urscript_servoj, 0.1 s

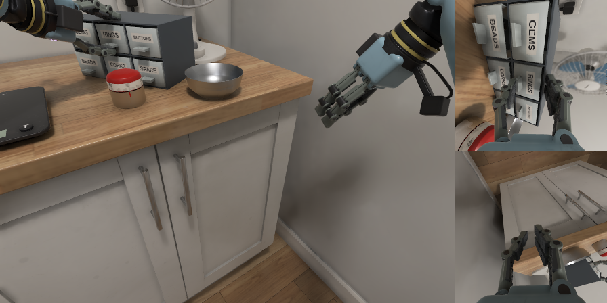R joints 39 -7 84 22 -104 -23, 596 -86 865, 20 46 -86, -60 76 27, 14. L joints 23 33 101 40 -50 -95, 663 371 975, 92 -17 -36, 36 -7 93, 54. Torso joints 389. Camera 161 18 1080, 79 16 -59, 20 -98 0
servoj([0.6869, -0.1222, 1.4667, 0.3796, -1.8222, -0.4004]) # right
rq_move(221) # right
servoj([0.4081, 0.5697, 1.7568, 0.7061, -0.8733, -1.6568]) # left
rq_move(123) # left
set_torso([0.389])

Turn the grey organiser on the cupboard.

servoj([0.4166, 0.5696, 1.7584, 0.7027, -0.8943, -1.6569]) # left
rq_move(146) # left
